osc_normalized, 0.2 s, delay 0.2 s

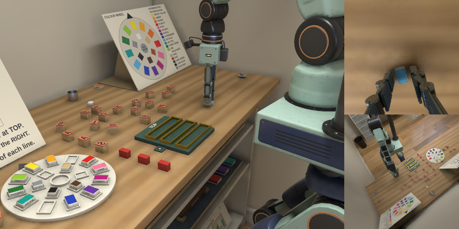R 392 -66 28, 1 0 -100, 42 -91 0, 33. Base. Camera -229 817 435, 61 -69 -40, -75 -66 0

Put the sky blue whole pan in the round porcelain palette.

[0.000, 0.000, 0.000, 0.000, 0.000, 0.000, 0.86, 0.000, 0.000, 0.000]
